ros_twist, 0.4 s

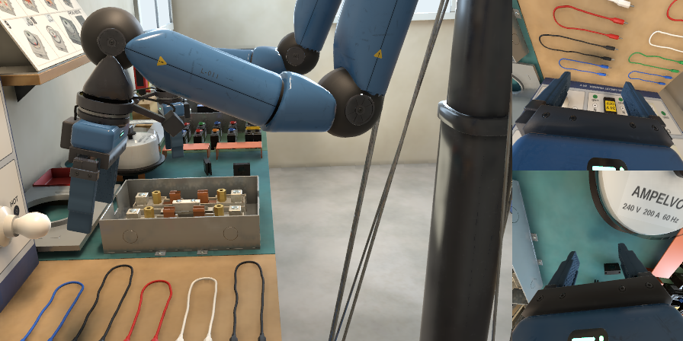R 513 -304 89, 0 1 -100, 34 -94 -1, 72. L 526 306 203, 24 5 -97, -1 100 5, 94. Base. Camera 303 925 475, 0 -94 -35, -100 1 -3

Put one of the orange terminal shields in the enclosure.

right_twist: {linear: {x: -0.007, y: -0.239, z: -0.031}, angular: {x: -0.02, y: 0.00, z: -0.45}}
right_gripper: {position: 0.072}
left_twist: {linear: {x: 0.000, y: 0.000, z: 0.000}, angular: {x: 0.00, y: 0.00, z: 0.00}}
left_gripper: {position: 0.094}
cmd_vel: {linear: {x: 0.000, y: 0.000}, angular: {z: 0.000}}
